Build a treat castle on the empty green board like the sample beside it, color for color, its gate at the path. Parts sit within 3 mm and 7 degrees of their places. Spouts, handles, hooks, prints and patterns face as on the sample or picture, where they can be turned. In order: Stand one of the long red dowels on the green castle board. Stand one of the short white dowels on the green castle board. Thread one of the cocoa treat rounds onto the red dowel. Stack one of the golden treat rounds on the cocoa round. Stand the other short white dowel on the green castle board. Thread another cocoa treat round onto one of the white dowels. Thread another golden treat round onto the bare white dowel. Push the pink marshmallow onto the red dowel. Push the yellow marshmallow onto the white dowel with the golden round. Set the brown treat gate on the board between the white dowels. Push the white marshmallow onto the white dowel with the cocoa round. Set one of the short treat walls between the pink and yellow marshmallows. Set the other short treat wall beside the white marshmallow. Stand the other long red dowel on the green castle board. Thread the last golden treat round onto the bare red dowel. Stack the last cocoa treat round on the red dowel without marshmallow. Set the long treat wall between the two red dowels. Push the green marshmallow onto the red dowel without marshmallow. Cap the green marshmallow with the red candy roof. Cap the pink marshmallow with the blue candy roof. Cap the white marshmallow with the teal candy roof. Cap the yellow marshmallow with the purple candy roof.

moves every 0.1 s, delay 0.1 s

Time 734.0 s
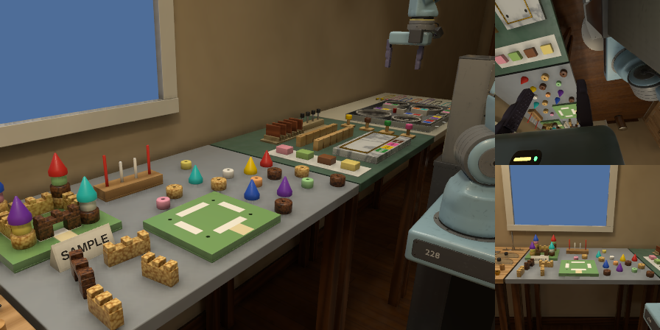C519 R619528540500600501578501438072e658468469

hold
B500500497
B500500489
B500500478
B500500468
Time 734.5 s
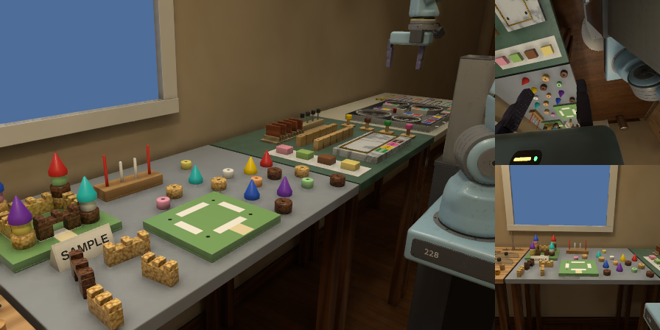C519 R620528541500600501577501436072e658468468

B500500458
B500500448
B500500440
B500500434
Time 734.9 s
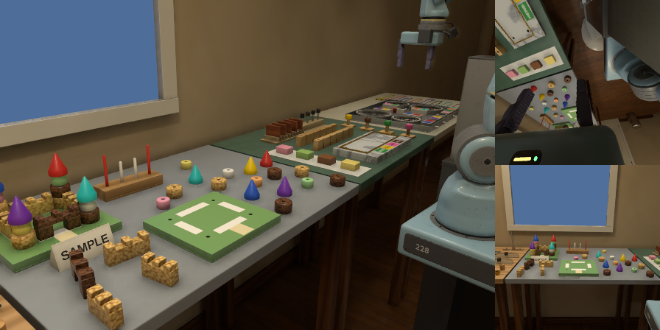C519 R629528543500600501567501426072e657468467

B500500429
B500500425
B500500422
B500500422
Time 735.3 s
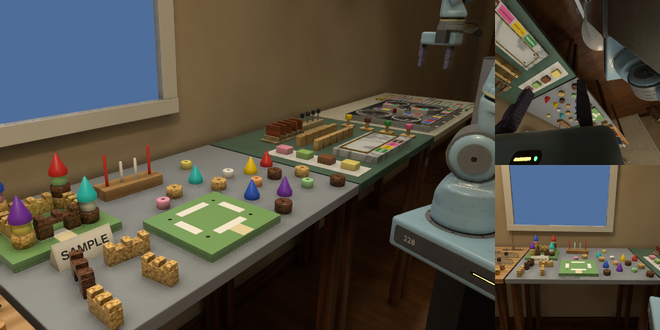C519 R644528545500600501550501413072e654468465

B500500422
B500500424
B500500427
B500500433
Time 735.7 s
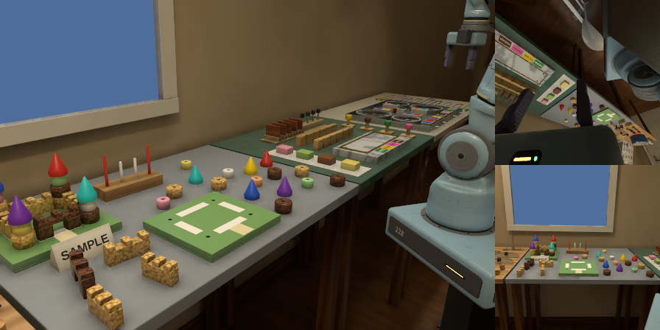C519 R660528544500600501528501404072e651468463

B500500439
B500500447
B500500456
B500500465
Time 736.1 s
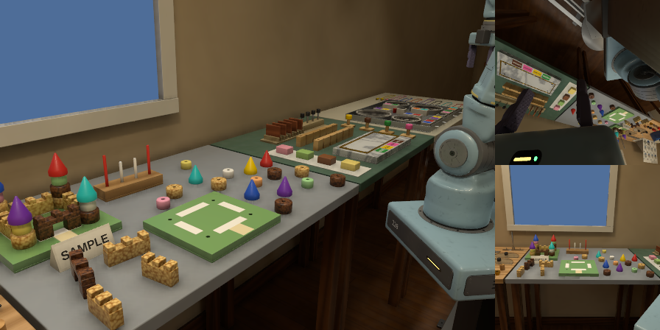C519 R671528540500600501511501401072e648468462

B500500477
B500500487
hold
hold
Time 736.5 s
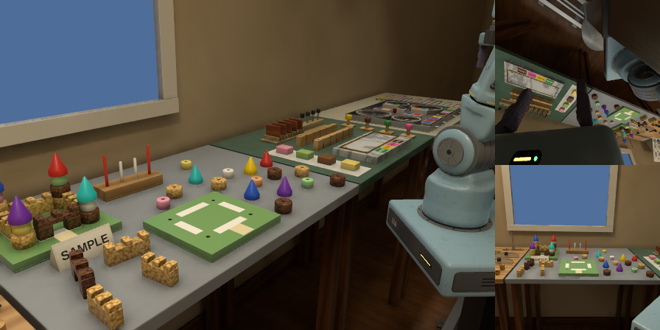C519 R675528539500600501504501400072e647468462

hold
hold
R498494500500501500500
R493489500500502499500
R481489499500506497500
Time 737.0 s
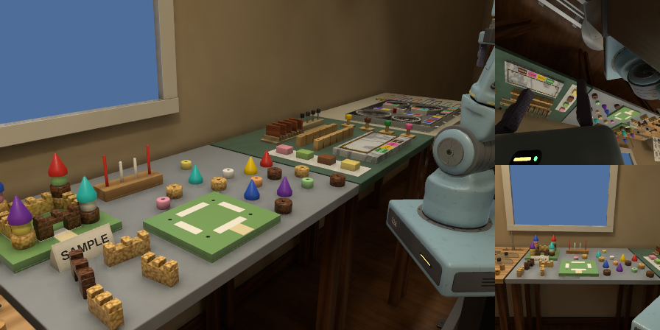C519 R674525539501600501503501400072e647468461

R469493498500511495500
R458499498500515494500
R451505498499517493500
R448508497498517493500
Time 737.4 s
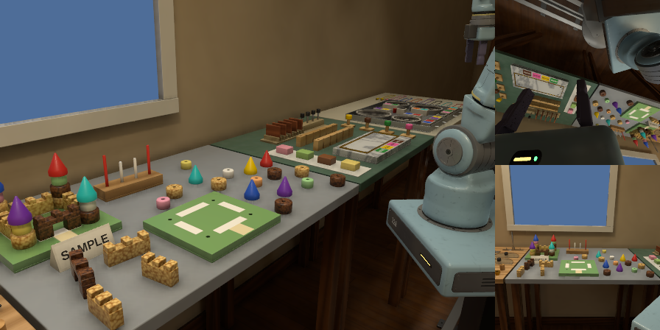C519 R659524538508600500486501401072e646468457

R448509497498517493500
R449508497498518493500
R449508497497518493500
R449509497496518493500
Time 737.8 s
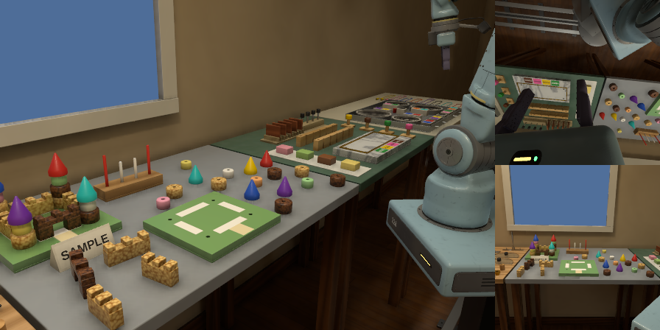C519 R637528537518598493460501408072e643467460

R449509497496518494500
R448508496496517494500
R448508496496517495500
R447508497495518495500
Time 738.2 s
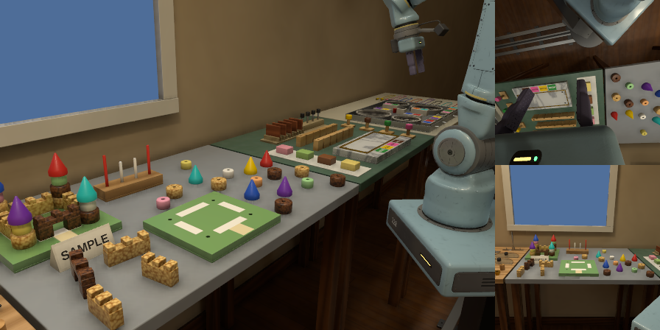C519 R614531535524595482438501421072e636466470

R448508497495518495500
R447508497494518495500
R448508496494518496500
R448508496494517497500
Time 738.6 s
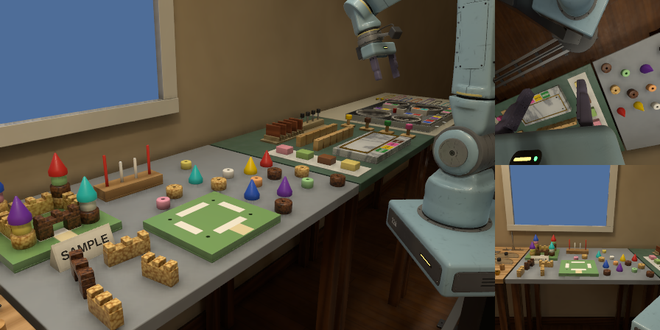C519 R590535534525591467419501441072e625466485

R447508496494517497500
R446508497493518497500
R446508497493518498500e472512530
R446508497493518498500
